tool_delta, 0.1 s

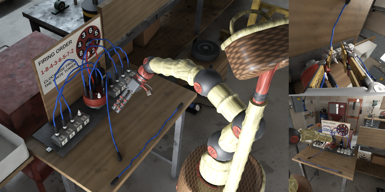R -135 1284 1222, -60 73 -33, -30 -58 -75, 25. Base. Camera 1440, 0 70 71, 100 0 0

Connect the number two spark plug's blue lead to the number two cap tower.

R521519516506514460500 B500500500
